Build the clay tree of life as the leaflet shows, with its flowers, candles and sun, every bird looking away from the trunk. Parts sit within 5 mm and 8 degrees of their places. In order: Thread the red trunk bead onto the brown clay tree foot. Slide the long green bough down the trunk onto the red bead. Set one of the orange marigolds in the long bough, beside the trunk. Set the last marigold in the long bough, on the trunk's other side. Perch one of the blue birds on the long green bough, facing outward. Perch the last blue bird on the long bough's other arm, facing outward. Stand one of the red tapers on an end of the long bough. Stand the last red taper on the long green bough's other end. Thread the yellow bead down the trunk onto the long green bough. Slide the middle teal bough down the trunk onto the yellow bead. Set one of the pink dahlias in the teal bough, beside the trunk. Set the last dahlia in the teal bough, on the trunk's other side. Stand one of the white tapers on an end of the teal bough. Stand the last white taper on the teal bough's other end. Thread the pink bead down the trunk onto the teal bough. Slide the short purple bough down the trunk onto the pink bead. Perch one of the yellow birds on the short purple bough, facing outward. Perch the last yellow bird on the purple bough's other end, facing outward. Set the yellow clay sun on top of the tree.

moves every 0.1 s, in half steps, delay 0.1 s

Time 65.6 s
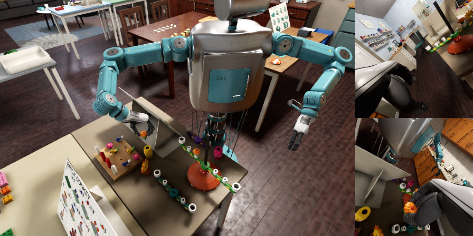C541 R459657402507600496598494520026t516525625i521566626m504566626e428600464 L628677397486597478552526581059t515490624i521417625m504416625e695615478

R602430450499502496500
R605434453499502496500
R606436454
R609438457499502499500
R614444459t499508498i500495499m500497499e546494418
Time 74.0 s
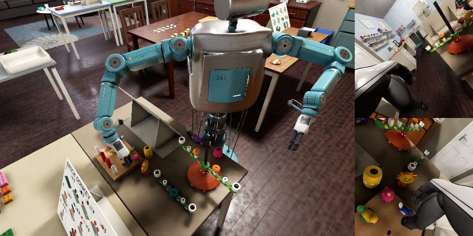C541 R429703400489599513568517428042t516519625i521575626m504575626e429608463 L628677397486597478552526581059t515490624i521417625m504416625e695615478

R501534499t499505500i500493500m500494500
R499522501t500505500i500493500m500494500
R500510500t500506500i500493500m500494500
Rt500506500i500493500m500494500
Rt500506499i500493499m500494499
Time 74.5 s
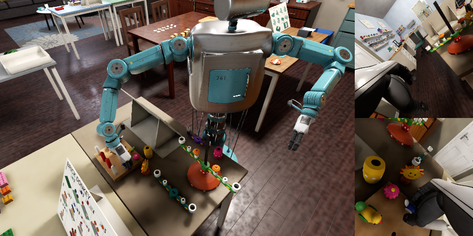C541 R429711400488599512567517428027t515525625i521566626m504567626e431612460 L628677397486597478552526581059t515490624i521417625m504416625e695615478

Rt500506499i500493499m500494499
Rt500501500i500493500m500494500
Rt500504499i500498499m500499500
Rt500506498i499498498
hold
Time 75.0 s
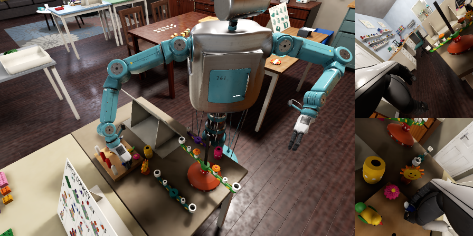C541 R429711400488599512568517428015t515529625i522558626m504560626e431612460 L628677397486597478552526581059t515490624i521417625m504416625e695615478

Rm500499499
hold
hold
R501470499
R507438496
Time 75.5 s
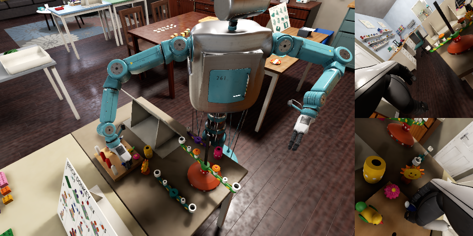C541 R429711400488598512568517428015t515530624i521559625m504561625e431612460 L628677397486597478552526581059t515490624i521417625m504416625e695615478

R533414490499500499500
R562410484
R585422475499494496500
R599438470497486494500
R606452468499476493500
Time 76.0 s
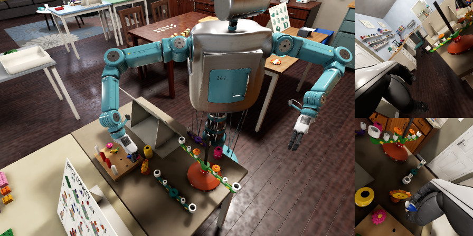C541 R443690395489599510570515430015t515530624i521559625m504561625e428602466 L628677397486597478552526581059t515490624i521417625m504416625e695615478

R608460467497468494500
R605466467499464496500
R605470467499462496500
R605474467499460496500e526518432
R606476468500460497500
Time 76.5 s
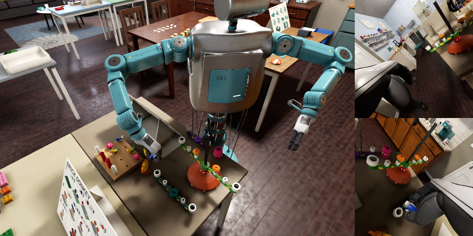C541 R471680386491599506588511455015t515530624i521559625m504561625e430606457 L628677397486597478552526581059t515490624i521417625m504416625e695615478

R605478467501460499500
R604480468501458499500
R604480468500456500500
R605482470500456500500
R604484471499456501500e571506419
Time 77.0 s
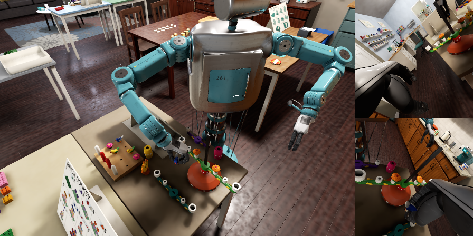C541 R499675378490599502599511492015t515530624i521559625m504561625e441611436 L628677397487597478552526581059t515490624i521417625m504416625e695615478

R604484471499456501500e581500420
R602488473499454504500
R602492473499454504500
R601496474496452504500
R601500477496452504500
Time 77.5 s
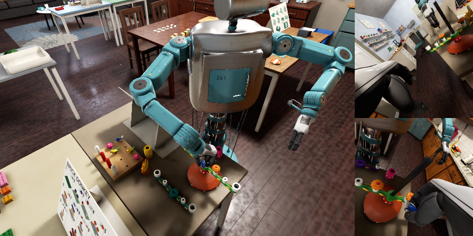C541 R523672370487599498595513529015t515530624i521559625m504561625e464612416 L628677397487597478552526581059t515490624i521417625m504416625e695615478

R595514480496452504500
R586526482496456504500
R561538488496472504500
R534544495
R513532496
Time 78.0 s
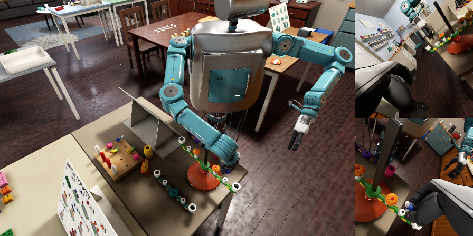C541 R547678365486598489576518563015t515530624i521559625m504561625e494614406 L628677397486597478552526581059t515490624i521417625m504416625e695615478

hold
hold
hold
R499500501
R499502501493500501500e484492498
R500504503487502501500
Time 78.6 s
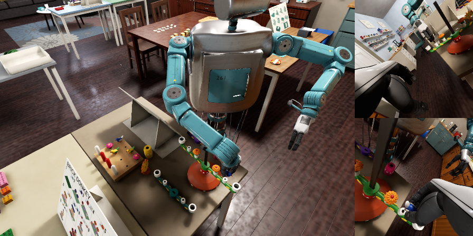C541 R548681364486598489576518562015t515530624i521559625m504561625e496616407 L628677397486597478552526581059t515490624i521417625m504416625e695615478

R500508503484502501500
R499512504486502503500
R500512503490502501500
R501510501
R500510500499500499500
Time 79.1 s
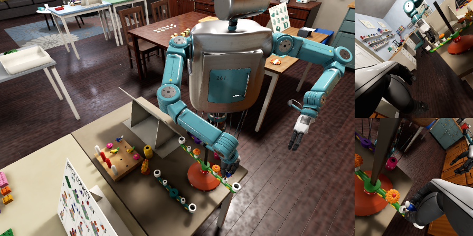C541 R547683364484596478577527558015t515530624i521559625m504561625e490616407 L628677397486597478552526581059t515490624i521417625m504416625e695615478

R500510500
R500510500
R500508500
R499508499
R499510499
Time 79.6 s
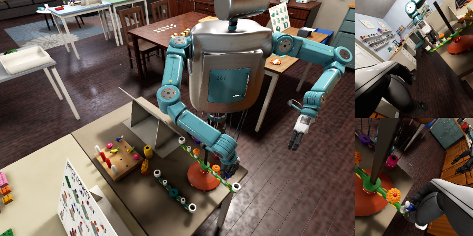C541 R548685365484596477577526558015t515530624i521559625m504561625e490617408 L628677397486597478552526581059t515490624i521417625m504416625e695615478

R500510500
R500510500
R500508500
hold
hold
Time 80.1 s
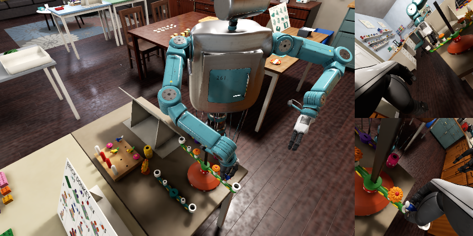C541 R547688364485596477577526558015t515530624i521559625m504561625e491618408 L628677397486597478552526581059t515490624i521417625m504416625e695615478

hold
Rt500502500i500499500
R500498500t500501500i500499500m500499500
R500496500t500499500i500501500m500501500
R499494499t500499500i500502500m500502500
R500488500t500498500i500503500m500503500
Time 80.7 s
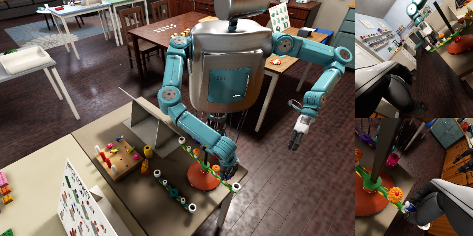C541 R547687364484596477577526558017t515529624i521560625m504562626e491618408 L628677397486597478552526581059t515490624i521417625m504416625e695615478

R499484501t500497500i500503500m500503500
R499488501t500492500i500509500m500508500
Rt500492500i500511500m500509500
hold
hold
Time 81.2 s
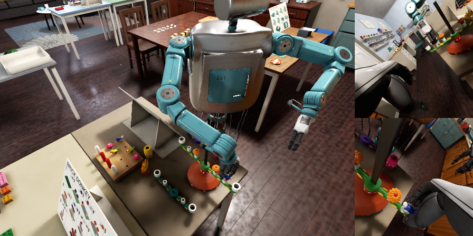C541 R547685364484596477577526558035t515521624i521571625m504572626e490617408 L628677397486597478552526581059t515490624i521417625m504416625e695615478

hold
R500468500500502500500t501499500i500501500m500501500
R499434499500506500500i500501500m500501500
R489406500501518501500i500501500e468448493
R477398503503530503500e456442498
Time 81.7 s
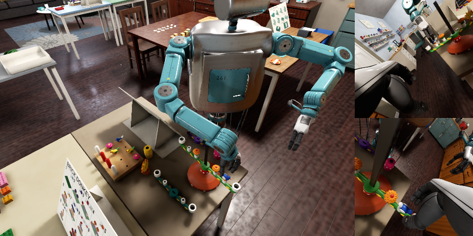C541 R547676364484596477579526556040t515519624i521574625m504574626e488614407 L628677397486597478552526581059t515490624i521417625m504416625e695615478

R462398504503540503500e443444505
R448406507503546503500
R433422512506550503500
R422438518506552503500
R412462522506552500500
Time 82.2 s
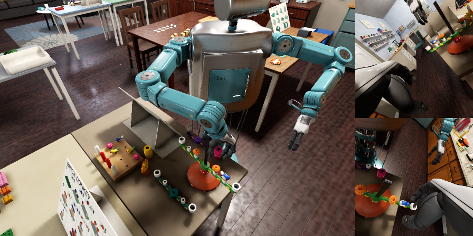C541 R535653366475596487593528526040t515519624i521574625m504574626e473601409 L628677397486597478552526581059t515490624i521417625m504416625e695615478

R406480527506552500500
R401500533504550499500e410492563
R399516537503546497500e412498573
R399534543501540496500e416510583
R401550544501534496500e423516590
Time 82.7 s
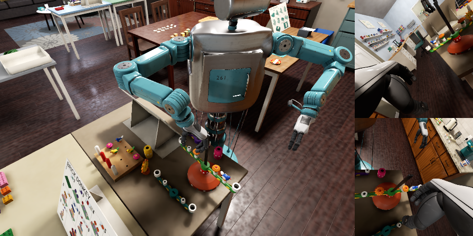C541 R508650376474596503594526479040t515519624i521574625m504574626e449598425 L628677397486597478552526581059t515490624i521417625m504416625e695615478

R402562546500526494500e436514588
R405572549500516494500e445510587
R412578550499508496500
R420580547497502497500
R437568539497500497500
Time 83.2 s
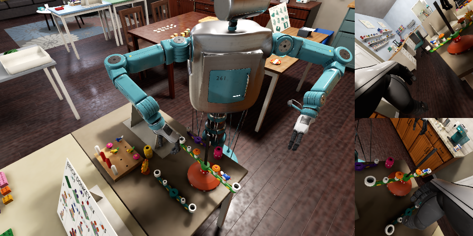C541 R484668389479598507590522463040t515519624i521574625m504574626e433601448 L628677397486597478552526581059t515490624i521417625m504416625e695615478

R456552526
R479528513
R493510504
hold
hold
B499499500
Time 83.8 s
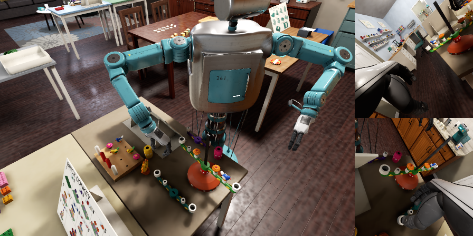C541 R476677394480598506591520463040t515519624i521574625m504574626e430602457 L628677397486597478552526581059t515490624i521417625m504416625e695615478

B494495500
B485487501
B474478502
B465470503
B459465504
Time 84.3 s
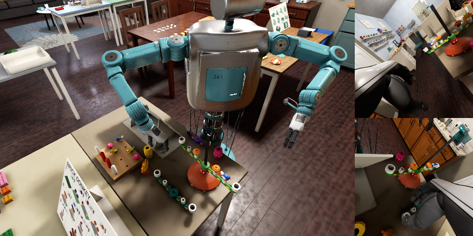C541 R471677400480598506591521463040t515519624i521574625m504574626e424602462 L623677403486597478552526581059t515490624i521417625m504416625e690615484

B456462505
B455461504
B458463504
B463468503
B471475503
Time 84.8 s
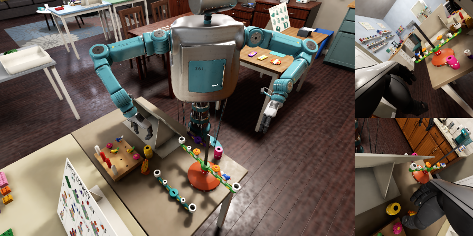C541 R450677421480598505591520464040t515519624i521574625m504574626e404602483 L603676427487597478551526582059t515490624i521417625m504416625e668615509

B481484502
B491493501
hold
hold
hold
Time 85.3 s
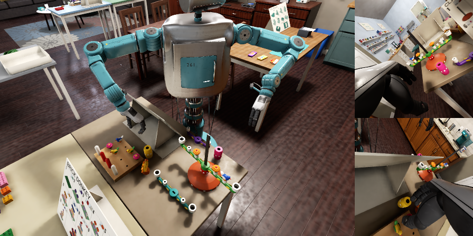C541 R443677430480598505591520465040t515519624i521574625m504574626e395602491 L595676437487597478550526583059t515490624i521417625m504416625e660615518

hold
hold
hold
R482506507500510500500
R457514517501520499500
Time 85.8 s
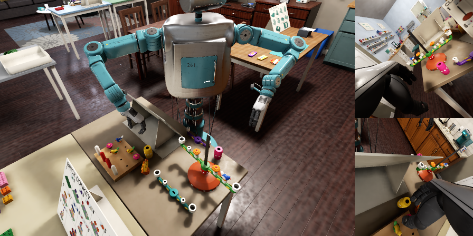C541 R443677429480598505591521465040t515519624i521574625m504574626e396602491 L595677436487597478550526582059t515490624i521417625m504416625e660615518

R435524525500528497500
R421532530500534497500
R412536533500536497500
R411542535500534497500
R418552530500532497500
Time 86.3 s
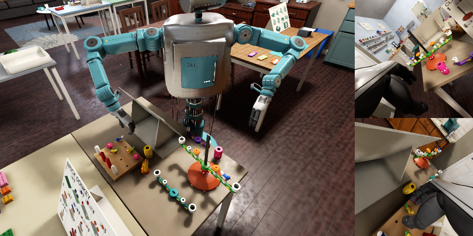C541 R429683435483598510582519446040t515519624i521574625m504574626e392599503 L595677436487597478550526582059t515490624i521417625m504416625e660615518

R430562526500528497500
R455560517501516499500
R477550508500506500500
R493530501
R499512501
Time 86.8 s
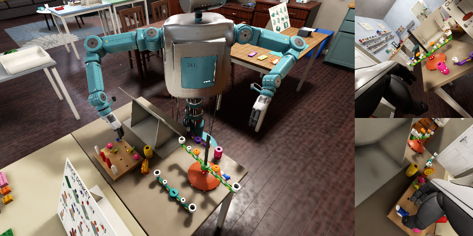C541 R411698442489598513568518428040t515519624i521574625m504574626e392600505 L595677436487597478550526583059t515490624i521417625m504416625e660615518

hold
hold
hold
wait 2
R501498499
hold
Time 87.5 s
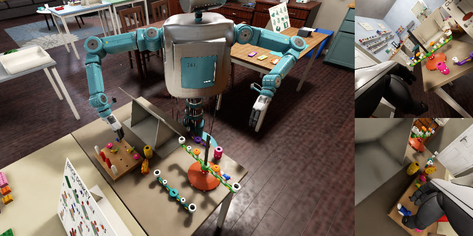C541 R411700442488598513568518428040t515519624i521574625m504574626e392601504 L595677436487597478550526582059t515490624i521417625m504416625e660615518

hold
hold
R499518501t500505500i500495500m500494500
R499536501
R500548503t500505500i500495500m500494500
R499546501t500504500i500495500m500494500
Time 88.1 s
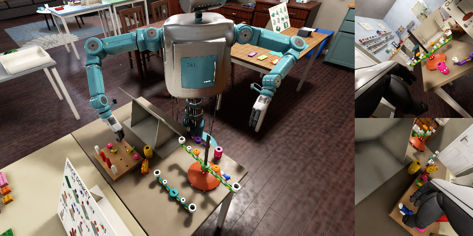C541 R411703442488598513568518428033t515523624i521571625m504570626e393602502 L595677436487597478550526582059t515490624i521417625m504416625e660615518

R499534501t500504500i500495500m500494500
R499522501t500504500i500495500m500494500
Rt500504500i500495500m500494500
Rt499505500i500495500m500497500
Rt499505500i500495500m500500499
